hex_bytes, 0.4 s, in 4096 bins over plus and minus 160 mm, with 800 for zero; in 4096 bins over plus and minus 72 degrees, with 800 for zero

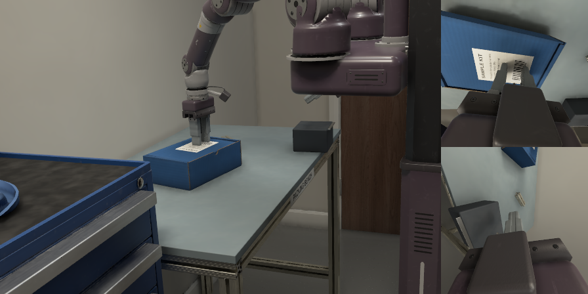R 257 318 1692, -82 57 11, -56 -82 9, 0. L -82 396 1562, 0 100 0, 58 0 82, 32. Base. Camera 1266, -2 26 97, 100 6 0

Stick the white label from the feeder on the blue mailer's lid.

78243C54C8356FB8B3FFF7FC8027FE800800800A8E800800800
